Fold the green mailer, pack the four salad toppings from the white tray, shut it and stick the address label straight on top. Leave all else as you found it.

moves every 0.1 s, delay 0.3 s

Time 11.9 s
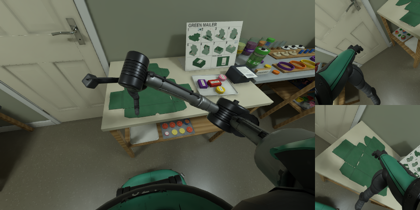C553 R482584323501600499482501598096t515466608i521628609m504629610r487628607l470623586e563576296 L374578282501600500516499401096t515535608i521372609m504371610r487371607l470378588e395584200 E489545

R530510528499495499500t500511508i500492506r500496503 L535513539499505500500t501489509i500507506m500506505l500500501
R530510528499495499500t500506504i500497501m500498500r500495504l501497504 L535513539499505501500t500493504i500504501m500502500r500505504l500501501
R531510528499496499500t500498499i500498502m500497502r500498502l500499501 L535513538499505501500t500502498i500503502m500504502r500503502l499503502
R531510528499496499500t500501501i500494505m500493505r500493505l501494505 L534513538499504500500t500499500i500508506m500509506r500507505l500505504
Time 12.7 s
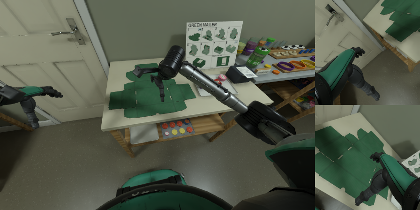C553 R507592344504600496469505595096t515474616i521616619m504616620r487617616l472612597e586573289 L402588313498600494504494400096t515526615i521384619m504384620r487383616l472391599e386577220 E489545

R530510527499496499500t500507503i500496502m500495501r500496501l500496503 L535513540500504500500t500493504i500505502m500505501r500505501l500502502
R530510528499495499500t500510503i500492502m500492501r500492501l500496502 L535513540499505501500t500492504i500507502m500508501r500508501l500504502
R530510528499495499500t500507502i500498500m500498500r500495500 L535512540499505501500t500489502i500507500
R531510527499495498500t500513503i500496501m500497500r500496500l500497501 L535512540500505501500t500489501i500508500m500507500r500507500l500505502
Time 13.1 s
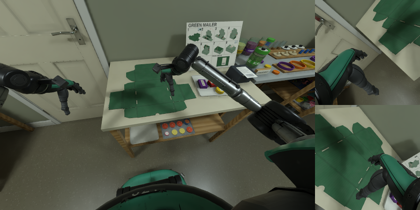C553 R518596354506600494463507593096t515485622i521606624m504607625r488608621l472604602e591570288 L415593327497600492498492400096t515517621i521394624m504392625r487392621l472396603e390579234 E489545

R530510527499495498500t500503500i500503499m500498500r500498500l500503499 L535512540500505501500t500494501i500503500l499503502
R529509526499496499500t500506500i500498499m500492500r500493500l500500501 L534512538499505501500t500495500i500505500m500507500r500507500l499504502
R526508524499496499500t500506499i500496499m500489500r500495500l500497502 L531510535499504500500t500495500
R521507520499497499500t500502499i500497498m500495500r500495500l501495503 L525509529500503500500t500496500m500505500r500505500
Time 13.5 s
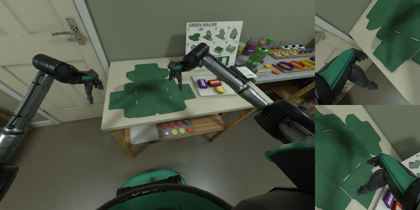C553 R533600367509599493456510589087t515497625i521596627m504601625r488600622l472600604e594568287 L431599345495599490490490401084t515503624i521405625m504402625r488402622l473405607e403581255 E489545

R515505514500498499500t500502500i501498498m500495500r500495500l501494503 L518506521500503500500i500499500m500501500r500504500
R509502508500498500500t500505500i500505499l501494503 L511504513t500490501i500505501m500503500
R504500503t500517500i500499501m500493500l500495502 L505501506t500498500i500502500
R501500500t500501500i500497500m500499500l500499500 L502500501t500491500i500505500m500503500
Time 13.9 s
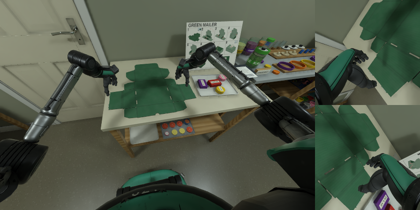C553 R542603376510599491452512587074t515503625i520591627m504592625r488594622l472598606e593566289 L442603357494599488485488402075t515498624i521409625m504408625r488407622l472408608e411579264 E489545

Ri500498500m500501500l500499500 Lt500504499i500497499m500501500
Ri500500499 Lt500503500i500499500
R500501500i500500499l500498501 L500501500
R501505500i500498500l500498501 L501505500t500502500
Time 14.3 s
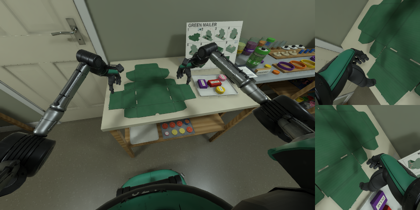C553 R545604378510599492450512586062t515512625i521591626m504587626r488590622l473592608e593566289 L445604361493599488484488402066t515493625i521412626m504411625r488410622l472408608e415578267 E489545

R501509499i500498500 L502509500
R502514499i500499500l500501500 L504514500
R502517499 L505517499
R501518498 L503517498
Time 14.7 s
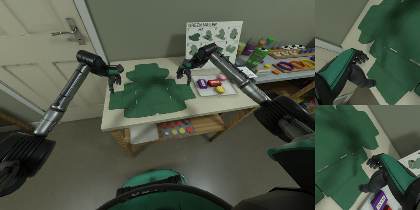C553 R545605378510599492451512586070t515504625i521590625m504589625r488590622l473591609e593566289 L446605361494599489484488402070t515496625i521411626m504411625r488410622l472408608e415578267 E489545

R498515496 L500515496
R494510492 L496511492
R488506486 L493506486
R483504480500501500500 L488502481500501500500
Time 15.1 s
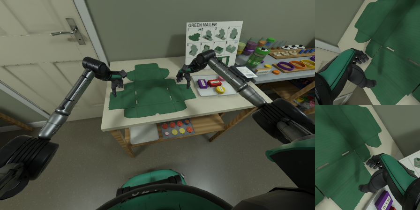C553 R546612378510599492451512586070t515504625i521589625m504589625r488590622l472592608e593569287 L447612360494599489484488402070t515496625i521411626m504411625r488410622l472408608e416581265 E489545

R479503475 L484501478
R477503472 L481501476
R476503472i502500501e503503495 L479501475
R476502473i503499501e502502497 L478501475i501500500
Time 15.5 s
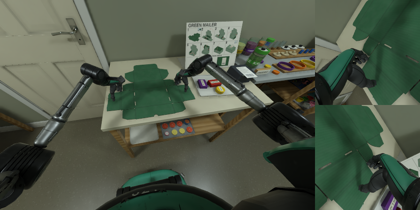C553 R541614373510599493451511587070t515504625i519590625m504589625r488590622l472592608e594570286 L444614356493599489483488402070t515496625i520411626m504411625r488410622l472408608e412583260 E489545

R478502475 L479501477
R481502479i503499500 L483501481
R486502484 L488501487
R491502490 L493501493i501501499
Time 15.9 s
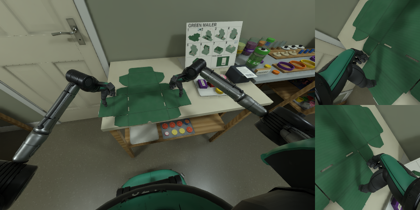C553 R532614363510599493451511587070t515504625i520590626m504589625r488590622l472592608e595572283 L435614346493599490483489402070t515496625i521410626m504411625r488410622l472408608e404585250 E489545

R495502495 L497501497
hold
hold
R499497499 L501495500
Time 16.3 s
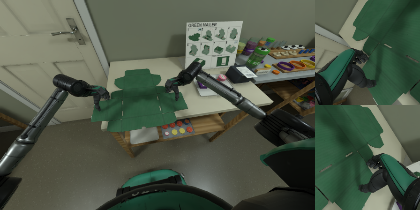C553 R526614357510599493452511587070t515504625i521589626m504589625r488590622l472592608e595573282 L430614340493599490483489402070t515496625i521410625m504411625r488410622l472408608e400585244 E489545

R498492499499498500500t500498500i502503500m500502500r500501500l500501499 L502489498501500499500t500498500i500502501m500502500r500502500l500502501
R497485500500495500500i501504500 L504483495504499497500i500504501m500501500
R497482501500491500500t500496500i499504500m500504500r500503500l500503499 L508481491506498495500t501490500i499508501m500503500r500506500l500506501
R495484503499485500500t500496500i498503500m500504500r500504500l499506498 L513481485510497492500t500499500i500503500r500502500l500502500
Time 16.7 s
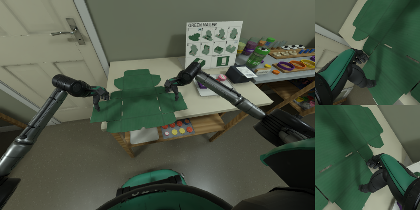C553 R526614356510599492451512587070t515504625i522589626m504589625r488590622l472592608e595573282 L430614339493599489483488402070t515496625i521411625m504411625r488410622l472408608e399584244 E489545

R493489503498481500500t500496500i499503500m500504500r500504500 L518484481513496490500t500497500i500505500m500505500r500505500l500504500
R490492503499478501500t500495500i499504500m500505500r500505500l500505498 L521488477515495488500t500497500i500504500m500505500r500505500l500504500
R490495504499476501500i500504500r500504500 L522490476516494487500t500493500i500505500m500507500r500507500l500505500
R490496504499475501500t500495500i500505500m500505500r500506500l500504498 L523491475517495486500t500491500i500505500l500504500
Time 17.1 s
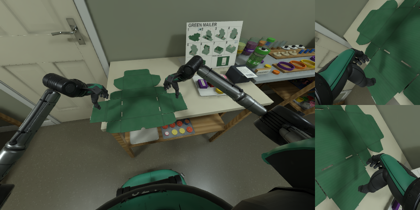C553 R524608356511599493441512580078t515501625i522593626m504593626r488593622l473593608e594571284 L433607336500600498485498401059t515490625i521417626m504414625r488415622l472414610e398585239 E489545

R490496504499475501500l500503498 L523492475517495486500t500495500i500505500m500507500r500505500l500506500
R490496503499475501500t500495499i500505499m500506500r500506500l500505497 L523492475517495487500t500496500i500505500r500505500l500504500
R491496503498476501500 L523492476517495487500t500496500i500506500m500505500r500505500l500504500
R492497503499478501500t500495499i500505499m500505500r500505500l499506497 L520493479514495489500i500506500m500505500r500505500l500504500
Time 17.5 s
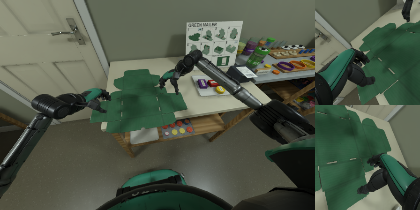C553 R520605358512599495418513555089t515495625i521599626m504598626r488599622l472598606e591569289 L442602327517596522496523403048t515485625i521422626m504421626r488421622l472419609e398589220 E489545

R492497503499481501500 L516495483511496491500t500495500m500505500r500505500l500504500
R494498502499487500500 L510497489508497494500t500495500m500505500r500504500l500505500
R496498502500492500500 L506498494505499496500t500492498i500505499m500502499
R499500501500496500500 Lt501485496i500508498m500504499
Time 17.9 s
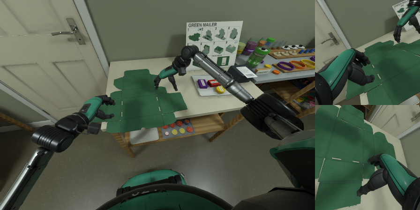C553 R516604360512599498404512524096t515490624i521604625m504604626r488605622l473600604e584568294 L451598318531584545509544411036t515480625i521429626m504427625r488427622l472424609e407593199 E489545

Lt499500500i500499500m500501500
hold
Lt499507502i500495501
L501500499m500499500
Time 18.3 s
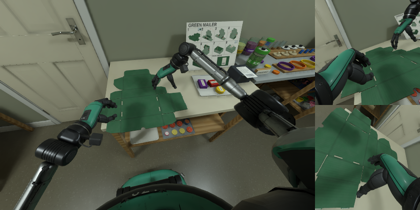C553 R515603361512599499401512510096t515488623i521606624m504606626r487607622l472604602e581567296 L454597315534578552514550415022t516471623i521436625m504432625r488431622l472429609e413594191 E489545

R499501504500498500500 L505502496502500501500
R498504509500495500500 L510504491505499501500
R496507516500492500500 L517507484510499502500
R496510522500490500500 L524510477515499503500
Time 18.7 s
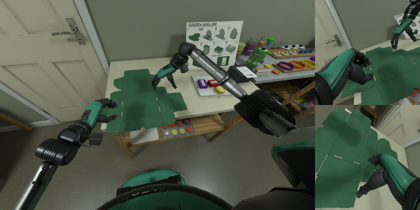C553 R515603361512599499401512510096t515488623i521606624m504606626r487607622l472604602e580567296 L454597315534578552514550415027t515474624i521432625m504432625r488431622l472429609e413594192 E489545

R495514523500489500500 L530513471518499504500
R495517521500489500500 L534516469520499505500
R497517515501492500500 L533519473519499505500
R499515509501495500500 L529522480515499503500
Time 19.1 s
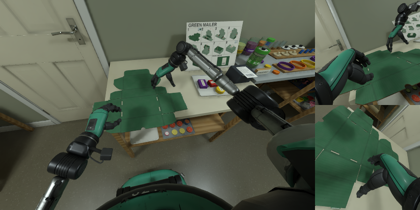C553 R514606367512599500401512499096t515488623i521606624m504606626r488607622l472604602e573565300 L460600309531572562514562422028t515474624i521432625m504432625r488431622l472429609e425593180 E489545

R500512504 L523523489510500502500
R500508501 L517522498506501501500
Rm499501500 L510519508
Rm499502500 L505514516
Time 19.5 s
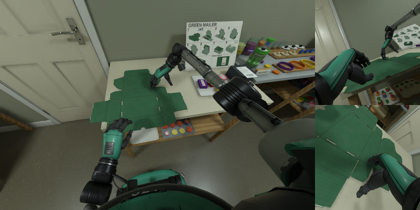C553 R512613374511599501401511488096t515488623i521606624m504606625r488607622l472604602e561561304 L472608299525556579510580441028t515474624i521432625m504432625r488431622l472429609e448585166 E489545

L501507519
L498500519
Rm498503501 L498493517
L498488515i500502500m500502500r500502500l500502500
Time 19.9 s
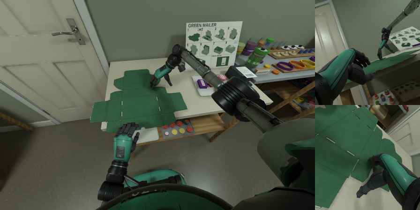C553 R512613375510599502401510487096t515488623i521606624m505605625r488607622l472604602e561562304 L477616301525551582509583445028t515474624i521432625m504432625r488431622l472429609e453588170 E489545

L498483511t501494499m500501500r500506500l500506500
L498480507t501487497i500505499m500502499
Rm499504501 L499477505500499501500t502477493i499510497m500504498
L499476505t502477492i499511496m500505498
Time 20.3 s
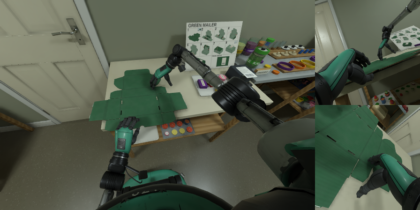C553 R512613375509600502401510487096t515488623i521606624m504605625r488607622l472604602e561562304 L477613309525552582509583445028t515476625i521433625m504432625r488432622l472430609e452592175 E489545

L499478505501498501500t503478491i500510496m500506498
L499481505501498501500t502484493i500507498
L499486504501498501500t502484493i500511497m500506499r500502500l500502500
Rm499505500 L499490503501499501500t502484493i499513496m500506499r500504500l500504500
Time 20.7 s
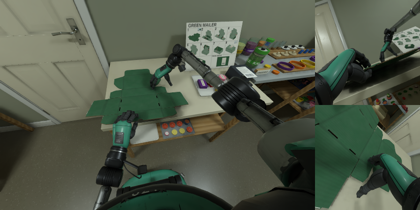C553 R512613375509600503401509487096t515488623i521606624m504605625r488607622l472604602e561562304 L476605310524552582509583445004t516458620i520442623m504436623r488437622l472435609e451593176 E489545

R500509499 L500495501t502483492i499515495m500507499r500505500l500505500
Lt502481491i499515494m500507498r500505500l501505500
Lt503480490i500516494
Rm499506500 Lt503479489m500507498r500505498l500503500
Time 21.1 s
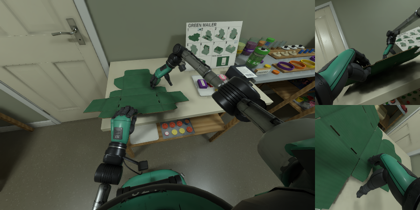C553 R512613375509600503401509487096t515488623i521606624m504605625r488607622l472604602e561562304 L476599312521551583509584446000t516455620i521442623m504440623r488439622l472437609e453593176 E489545

Lt503478489i500516494r500505498
Lt503477488i499516493l500502500
Lt503476488i499516493m501507497
Li500517493l501503499
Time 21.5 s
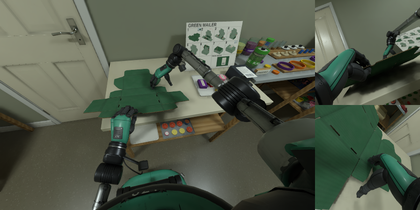C553 R512613375508600503401509487096t515488623i521606624m504605625r488607622l472604602e561562304 L476598312521551583509584446000t516456621i521444624m504443624r487442622l472442610e453593176 E489545

Rm499507500
hold
L499499501
L499496504497499499500t502474486l499501500
L498493507495499499500
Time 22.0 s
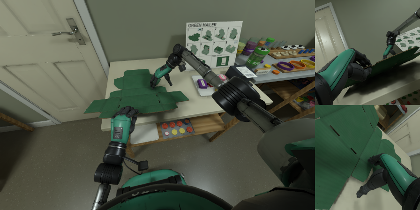C553 R512613375509600503401509487096t515488623i521606624m504605625r488607622l472604602e561562304 L476598312521551583509584446000t517456622i524444624m504443624r487443622l473444609e453593176 E489545

L497487511490500499500
Rm499507500 L496483516486500498500
Rm499507500 L495478522482500497500e485522539
L494476525480499497500i496517492m500507497r501502499l500501500e480526558
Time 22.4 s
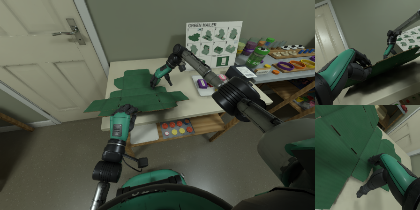C553 R512613376509600503401509487096t515488623i521606624m504606625r488607622l472604602e561562305 L476596313521555581510581443000t517456622i524445624m504443624r487443622l473444609e453594177 E489545

L494475528479499497500e477525575
L493477531478499497500e478518588
Rm500507499 L492479535477499497500e481506595
L492482538477499497500e482493595
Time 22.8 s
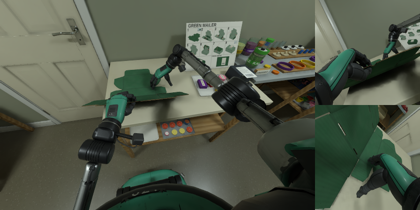C553 R512613376509600503401509487096t515488623i521606624m503606626r488607622l472604602e561562305 L475587321524572565513564424000t517456622i523445624m504443624r488443622l473444610e446602193 E489545

L491484541478499497500e482481590
Rm501507499 L490488544478499497500e482471583
L488492547478498497500r500502500l501502499e481463573
R499507500 L487496549479498497500e481459561
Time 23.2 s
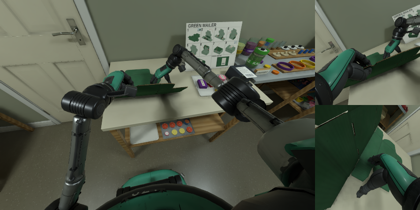C553 R512613376509600503401510487096t515488623i521606624m503607626r488607622l472604602e561562305 L473576334529588537515534407000t517456622i523445624m504444624r488443622l473443610e436603240 E489545

R500503500 L487501547481498497500e482458549
R501498501m502505499 L487505542483498498500t501474486i497518491r500503499e483461537
R505487503499500497500m502503499 L488508533487498499500e485468525
R511474505m501498500 L489509524491498499500e488477515
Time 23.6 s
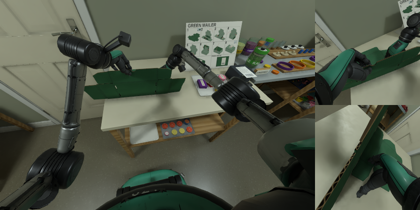C553 R512613375510600503401510488096t515488623i521606624m503610625r488607622l472604602e561562305 L470570351534593512515507401000t518456621i523445624m504444624r488443622l473443609e429586266 E489545

R519462506m499495501 L493509513e490488506
R525455508m499494501 Le491495501
R530452509 L497510502498499500500
R533452509 L497510503t500476487m501508496l501501500e493496500
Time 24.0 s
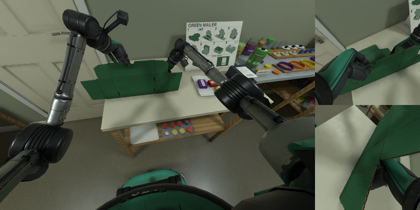C553 R516606376512599502402512487096t515488623i521606624m505611625r488607622l472604602e562559305 L469569360535594500515495401000t517455621i520444624m504444624r488443622l473443609e425576274 E489545

R533454508499501500500 L496512508496499500500e492491503
R531458506499503500500 L494514515494499500500e497489506
R527467504498506501500 L492518523492499500500e503485511
R522476501497510502500t500499500i500501500m500501500r500501499l500501499 L491522529490499499500t502477488i500516493m500507497r500505498l500502499e504478514
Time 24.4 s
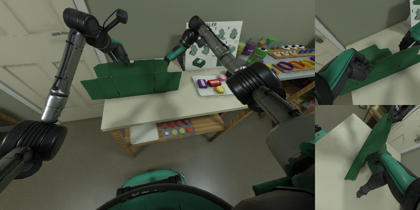C553 R529586379512599502401512487096t515488623i521606624m504606625r488607622l472604602e568551307 L468569361536593500515494401000t517455621i520444624m505444624r488444622l473443610e422573275 E489545

R516488497495515503500t500497498i500503498m500503498r500503498l500504497 L489527533489498499500e509475516
R510496493494520504500t500499500i500501500m500501500r500501499l500501499 L488530533489498499500
R508502491493523505500t500495498i500506497m500504498r500504498l500504497 L491530530491499499500
R508503490494524506500t500501500i500502499m500499500r500499500l499503498 L493521527494499500500
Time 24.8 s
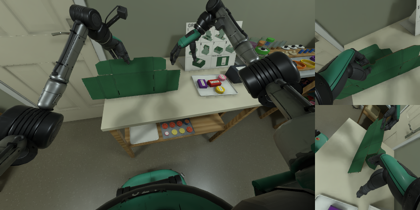C553 R540572379509600498400509498096t515487623i521607624m504607625r487608621l472604603e573544307 L467572371537592490515484402000t518454620i521443625m505444624r487444622l473443609e423565280 E489545

R509504488494525506500t500495497i500505497m500504497r500504498l500506496e530516481 L495516519495499500500
R509504488493526506500t500499499i500501499m500501499r500501499l499506496e530514479 L496511512497499500500
R508504488493526507500t500495497i500505497m500506497r500505497e529512478 L499504503500499501500
R507505489493526507500i500502499m500503499r500502499l499506496 L502497494502499501500
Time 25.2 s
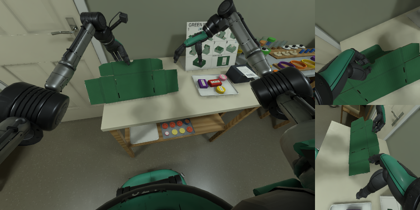C553 R543573374498599488405502530096t515485622i521610622m504609624r487610620l473604602e584551301 L465581382539590479515471405000t518453620i522442625m505444624r487445621l473443609e431553286 E489545

R508504489493526507500t500495497i500504497m500505497r500505497l499506496 L505488482505500501500
R509504488493526506500t500497499i500502499m500502499r500502499l500504497 L507482471507501502500
R509504487493525506500t499496498i500504497m500504497r500504497l500504496 L509479460509501502500e467535478
R508504487493525507500t500497498r500503498l500504497 L511480453510501502500e467531475
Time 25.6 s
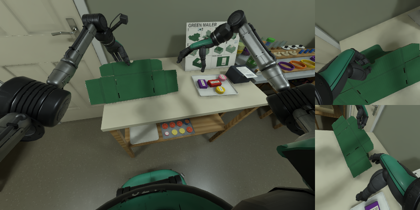C553 R546575369483597481422498563096t515481619i521613620m504614621r487614617l472609599e596557291 L465582382539590479515471405000t518453620i522442625m505444624r487446621l473443609e433550288 E489545

R508504487493525507500t499496497i500504497m500504497r500504497l500504496 L512487448510502502500
R508504488493525506500t500498498 L512493446510503502500
R508507488493523506500t500497498i500503498m500503498r500503498l499504496 L512503445509503501500
R506509490493520506500t501497498i500503498m500503498r500503498l499504497 L511512445507503501500
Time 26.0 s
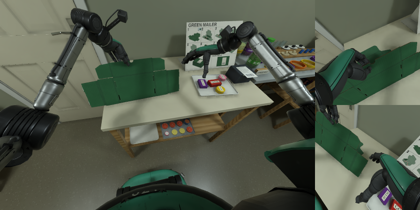C553 R549576363464592482454500589096t515476616i521618617m504619618r487619614l472614595e609558277 L468572363536593495515489402000t518453620i522442625m505444624r487446621l473444609e418567276 E489545

R504516495491517507500t501495497i500505496m500505496r500505496l498507493e510493487 L510524447504502501500
R500524501489513509500t500497498i500502498m500502498r500502498l499504496 L509535451502502501500
R497533507488509510500t500494495i499506495m500506495r500506495l498506493 L507544457501502501500
R495537511487505511500t500497498i499502498m500502498r500502498l499503497 L505548462501502501500
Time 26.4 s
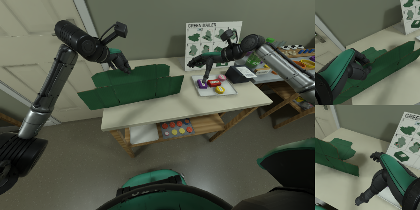C553 R550579360453587485480506598096t515472614i522621614m504622616r487622612l472616593e615555271 L471571345535594508513503401000t521451619i522440625m505443624r487446621l473445609e411576267 E489545

R494535510488503510500t500495495i500506495m500506495r500506495l498505494 L506544468502502500500
R495528507491503509500 L506541472502502500500t498478488i498518493
R497520504494502506500m500503497 L505539478t499476486e491506469
R499513502496501504500i500501499 L503535485500501500500e493503476
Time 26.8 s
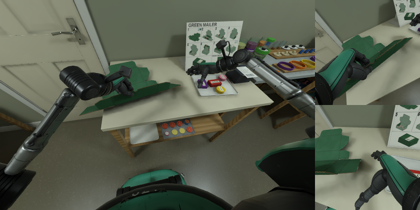C553 R549594362437573476489522597096t515466610i521627610m504627611r487628607l470623586e612562270 L474589325534594511511508401000t521455621i522441625m505443624r487447620l473445609e403587244 E489545

R499506502 L501528492499501500500t500474485i500515494m500507497
L500520496
L501513498
L501507499
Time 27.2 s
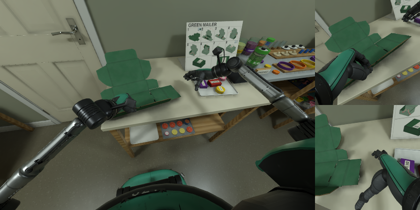C553 R548599363431567473489528595096t515464607i521630607m504630608r487631604l470623586e609565272 L475602319533594513509510401000t521456622i520442625m505443625r487447621l473445609e401589236 E489545

L500503499
hold
L500502500t500473484r500501500
hold
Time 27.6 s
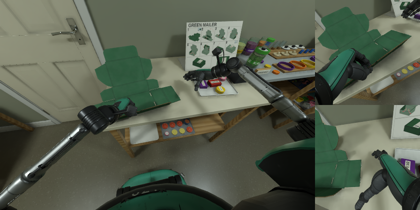C553 R548599364431567473489528596096t515464607i521630607m504630608r487631604l470623586e609566272 L475606319533594513509510401000t521456622i521442625m504442624r487447621l473445609e400590232 E489545

R499500500
R495501503500499500500
R488502506499497500500
R477503511498495500500
R467504515498492500500
R458505518498490500500 Lt501472483i499514494
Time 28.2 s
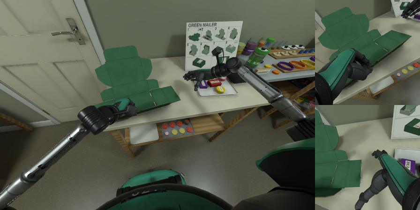C553 R547600364431567472489528595096t515464607i521630607m504630608r487631604l470623586e608566273 L475606319533594513509510401000t521456622i521442625m504442624r487447621l473445609e400590232 E489545

R453506519498489499500
R450505515498490500500
R451505509499491500500
R454505501499492500500
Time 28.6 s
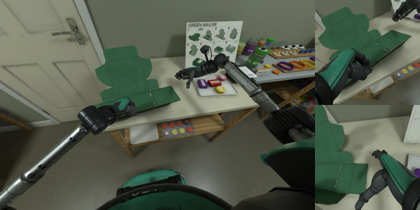C553 R535601370435566463479530593096t515464607i521630607m504630608r487631604l470623586e596569284 L475606319533594513509510401000t521456622i521441625m504442624r487447621l473445609e400590232 E489545

R457504494499493500500
R462502488500494501500
R467501485500495502500 L500502500498499499500
R474500482499497503500e498506497 L499502502497498499500
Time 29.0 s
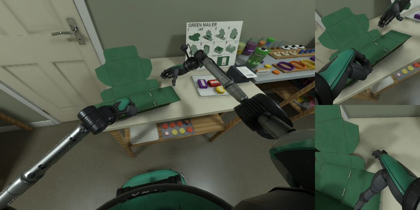C553 R515603374441565453466533588096t515464607i521630607m504630608r487631604l470623586e579569295 L475606319533594513509510401000t521455622i521441625m504442624r487447621l473445609e400590232 E489545

R479500480499498505500e504508494 L499502503497496499500
R486500479499500505500 L498503506496493499500
R490499478499502506500 L497503508495490499500t502472482i499514495
R494499477499505505500 L496504510494489499500
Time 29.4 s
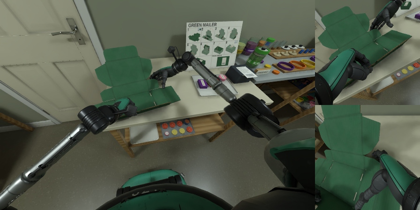C553 R500604367443563447458533585096t515464607i521630607m504630608r487631604l470623586e575572295 L475606319533594512511509401000t521455622i521442625m504442624r487446621l473445609e401590233 E489545

R496500477499507504500l500502498 L495505510493488499500
R496501478498508503500 L496507509494490499500
R496501482498507503500i500498501l500502497 L496508508495491499500
R497501487499505502500 L497508505496494499500
